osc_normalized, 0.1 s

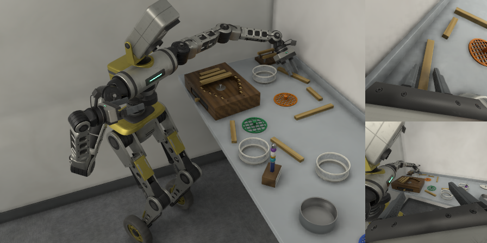R 282 -272 344, 20 97 -12, 95 -16 26, 110. L 395 711 26, 66 -12 -74, -18 -98 0, 36. Base. Camera 1280 -999 1174, -57 55 -61, 74 67 -8

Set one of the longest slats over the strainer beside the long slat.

[0.000, 0.000, 0.000, 0.000, 0.000, 0.000, -1.00, 0.000, 0.000, 0.000, 0.000, 0.000, 0.000, 1.00, 0.000, 0.000, 0.000]
